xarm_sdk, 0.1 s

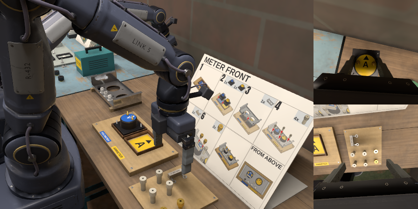R 335 -318 149, 0 0 -100, 0 -100 0, 110. L 748 303 114, 38 5 -92, 14 -99 0, 57. Base. Camera 15 -777 595, 45 74 -49, 85 -52 0
right.set_servo_cartesian([335.0, -318.1, 149.0, 180.0, 0.1, -0.1])
right.set_gripper_position(850)
left.set_servo_cartesian([747.6, 303.1, 113.8, 180.0, -22.6, 8.0])
left.set_gripper_position(437)
base.move(0.0, 0.0, 0.0)

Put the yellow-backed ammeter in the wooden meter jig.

right.set_servo_cartesian([335.2, -318.3, 148.8, 180.0, 0.0, -0.1])
left.set_servo_cartesian([714.6, 267.9, 129.3, 180.0, -22.5, 7.1])
left.set_gripper_position(360)
